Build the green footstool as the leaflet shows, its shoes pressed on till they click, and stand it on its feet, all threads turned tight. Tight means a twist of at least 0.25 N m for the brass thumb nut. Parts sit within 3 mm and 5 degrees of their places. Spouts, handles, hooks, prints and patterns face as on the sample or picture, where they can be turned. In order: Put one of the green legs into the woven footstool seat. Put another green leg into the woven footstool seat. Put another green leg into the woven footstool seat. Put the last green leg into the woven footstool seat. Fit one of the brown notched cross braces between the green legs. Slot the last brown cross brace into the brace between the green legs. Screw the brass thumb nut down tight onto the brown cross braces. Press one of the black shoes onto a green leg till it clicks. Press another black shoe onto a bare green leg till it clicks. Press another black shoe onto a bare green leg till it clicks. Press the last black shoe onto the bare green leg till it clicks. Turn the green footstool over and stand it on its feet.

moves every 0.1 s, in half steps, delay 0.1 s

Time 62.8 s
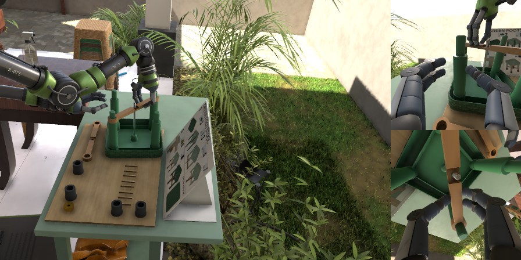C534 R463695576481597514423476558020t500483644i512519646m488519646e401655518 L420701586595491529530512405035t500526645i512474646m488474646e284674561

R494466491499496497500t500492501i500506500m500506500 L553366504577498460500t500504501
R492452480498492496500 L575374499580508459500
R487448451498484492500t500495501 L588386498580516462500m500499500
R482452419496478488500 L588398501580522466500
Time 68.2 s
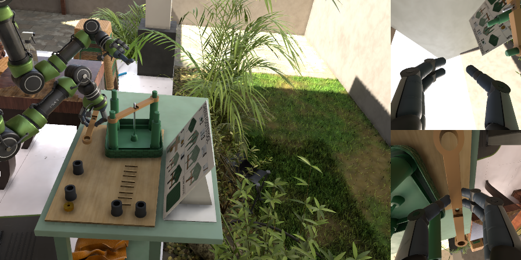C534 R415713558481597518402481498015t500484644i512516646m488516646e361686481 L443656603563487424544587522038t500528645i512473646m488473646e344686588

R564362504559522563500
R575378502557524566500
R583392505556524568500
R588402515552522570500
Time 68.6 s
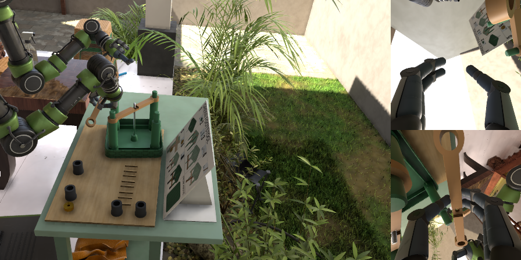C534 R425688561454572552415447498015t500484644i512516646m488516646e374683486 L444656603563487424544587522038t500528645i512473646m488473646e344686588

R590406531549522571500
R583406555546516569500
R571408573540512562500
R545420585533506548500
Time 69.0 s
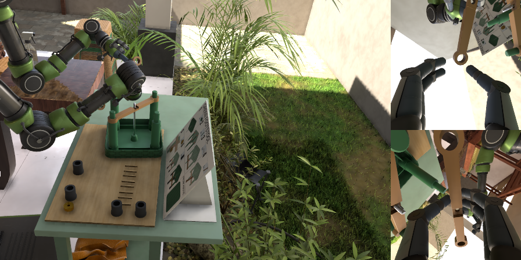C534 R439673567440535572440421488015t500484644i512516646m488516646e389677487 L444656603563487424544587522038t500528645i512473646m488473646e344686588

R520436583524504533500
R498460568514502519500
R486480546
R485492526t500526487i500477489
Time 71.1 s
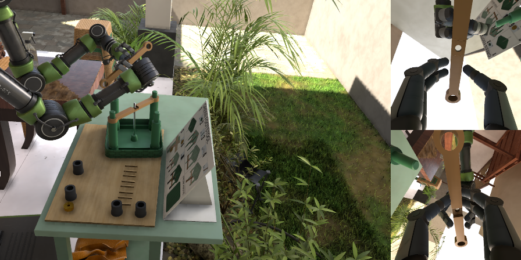C534 R441663582437513576456413478015t500484644i512516646m488516646e398670494 L450655595560482422549585517025t500521645i512479646m488480646e345686587

Lt500496500i500504500m500504500
Lt500496500i500504500m500504500
Lt500501500i500504500m500500501
Lt500489496i500507497m500508497
Rt500520492i500482492m500482493 Lt500478490i500516494m500517493
Rt500507498i500493498m500494498 Lt500470483i500522489m500523489
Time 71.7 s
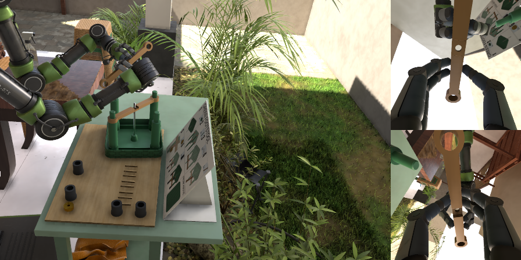C534 R441663582437513576456413478015t500484644i512516646m488516646e398670494 L450655595560482422549585517018t500518645i512483647m488483647e345686587

Rt500499500i500501500m500501500 Lt500472484i500522490
Rt500499499i500502500m500502500 Lt500472485i500523489m500524489
Rt500498499i500503500m500503500
Rt500497500i500504500m500504500 Lt500473486
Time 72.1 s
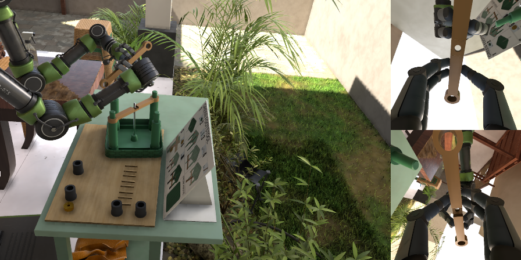C534 R441663582437513576456413478020t500481644i512518646m488518646e398670494 L450655595560482422549585517015t500516644i512484646m488484646e345686587

Rt500492501i500508500m500507500
Rt500493501
Rt500495501
Rm500502500
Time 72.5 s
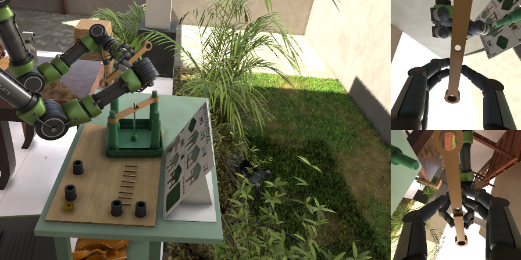C534 R441663582437513576456413478032t500475645i512524646m488524646e398670494 L450655595560482422549585517015t500516644i512484646m488484646e345686587

hold
R501498496
R503498492
R509498482
R516498468499500497500 L498500496503500499500
R522506441496500492500 L497502493512504500500
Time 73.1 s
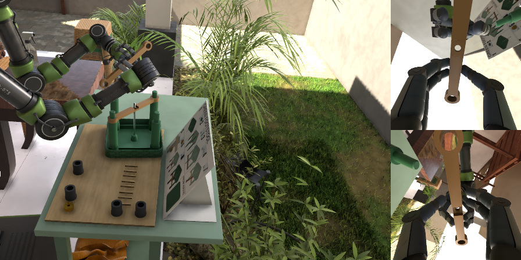C534 R442663581437513576456413478036t500473645i512526646m488526646e398670494 L450655595560482422549585517015t500516644i512484646m488484646e345686587

R521516413491498485500 L497504491522508503500
R513536386483498475500 L496506488543514504500
R500554366479496467500t500497500i500503500m500503500 L496508488559520505500
R488568355473496461500 L498508489573524505500
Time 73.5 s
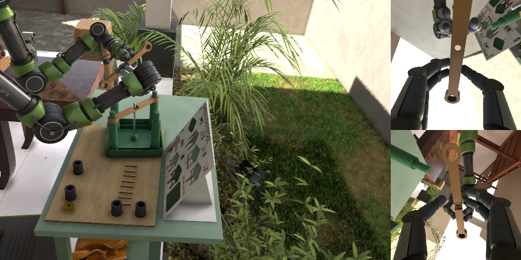C534 R445665570438520576450415481036t500473645i512526646m488526646e398671490 L450656594557490419549584524015t500516644i512484646m488484646e347686588

R479574350472496460500 L502512494579526507500
R473578348469496460500 L513516492582526506500
R469580348469496460500 L523522487584528507500
R463582349466496461500 L539530473584528510500
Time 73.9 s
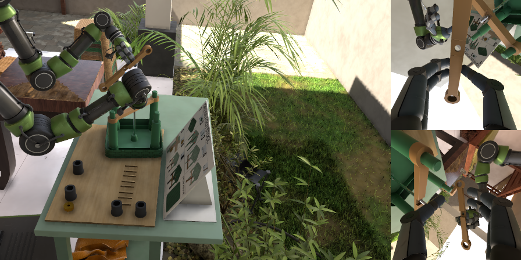C534 R444675551442540571436424490041t500470645i512529646m488529646e390678481 L450659593548520414551573545015t500516644i512484646m488484646e356683593

R458582350466496461500 L551534459585528513500
R452580351463496461500 L558538445584526517500
R449578352462496463500 L558536430583524519500
R445576351459496464500 L552536417583520523500
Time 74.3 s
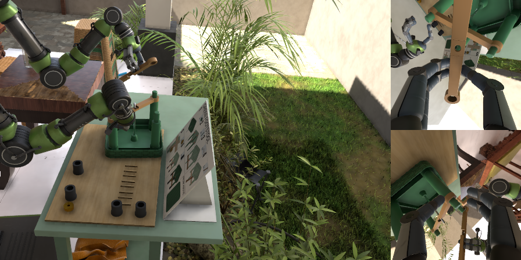C534 R438690525454565560420440503042t500470645i512529646m488529646e376684473 L457665589531563429557548567015t500516644i512484646m488484646e369679591

R444574353458496465500 L546534405583516526500i500524488
R439574352455496466500 L532536397584512529500
R439572352454496467500 L518542392582510528500
R438574354453496469500 L504550400574506525500
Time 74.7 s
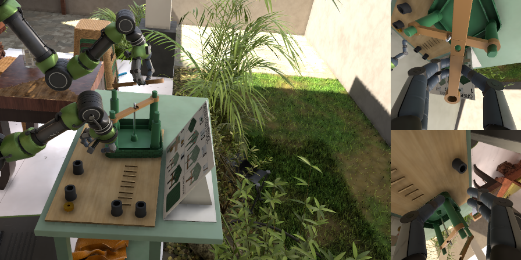C534 R430702502467584543410458512042t500470645i512529646m488529646e357688468 L464672576515591461560524577015t500516644i512484646m488484646e380674579

R441576358452496471500 L494556415562504522500
R443580364453496474500 L491552441543502514500
R448580375456496476500 L492542466526500508500
R459572399463496480500 L494526484512500503500
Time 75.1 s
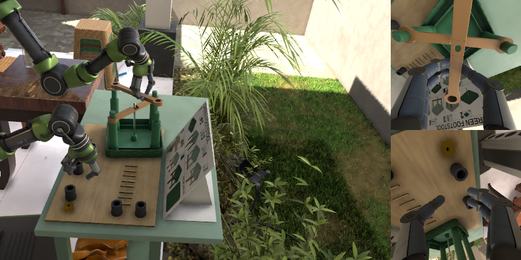C534 R422714480481596520404477518042t500470645i512529646m488529646e335687466 L465680563502600495560503580015t500516644i512484646m488484646e382672566

R469558427471498486500
R484538456 L498504496502500501500t500474487
R491522477
hold
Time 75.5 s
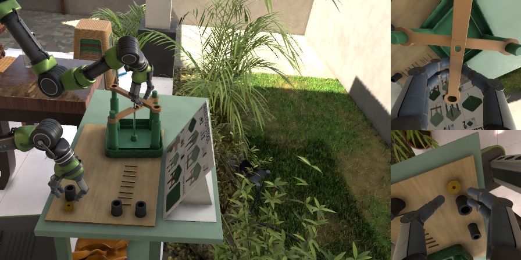C534 R417723466489599503403488520042t500470645i512529646m488529646e321683467 L464684562500600500561500580015t500516644i512484646m488484646e381673564

hold
hold
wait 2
L498500499499500502500
L498502499
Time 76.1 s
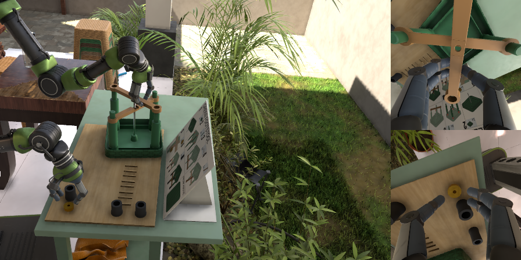C534 R416725465489599502403489520042t500470645i512529646m488529646e320683467 L464684562500600500561500580015t500516644i512484646m488484646e381673564

L499504502497500505500
L499506502496498507500
L499510502496498507500
L497514501497498505500
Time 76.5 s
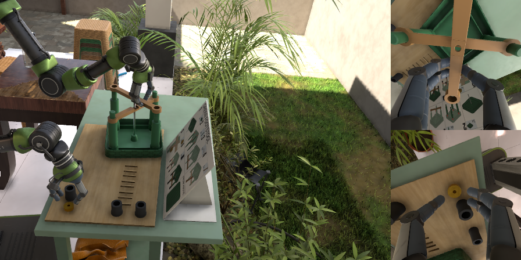C534 R416725465489599502403489520042t500470645i512529646m488529646e320683467 L464684562498600499560502580015t500516644i512484646m488484646e382672564

L498518499
L498522499
L497526498
L498532499
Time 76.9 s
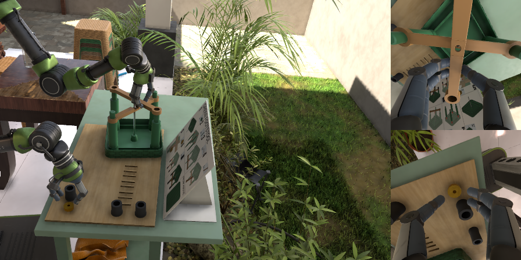C534 R416725465489599502403489520042t500470645i512529646m488529646e320683467 L464686562496600497560505580015t500516644i512484646m488484646e382672565

L497534498
L497536498
L497536498
R499500497 L498542499
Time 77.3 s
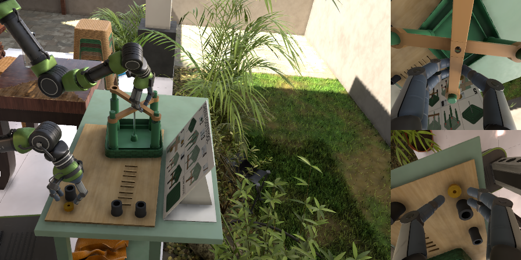C534 R416725465489599502403489520042t500470645i512529646m488529646e320683467 L464691562496600497560505580015t500516644i512484645m488484646e380673565

L499530497
L499530497
Lt500472485i500522492m500523490
L498530499499500502500
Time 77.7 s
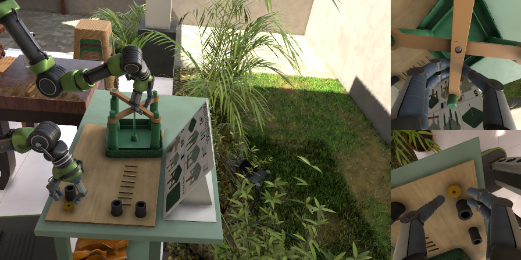C534 R416724465490599502403489520042t500470645i512529646m488529646e320683467 L464694562496600497560505580015t500516644i512484644m488484646e379674566

hold
hold
hold
L497524498
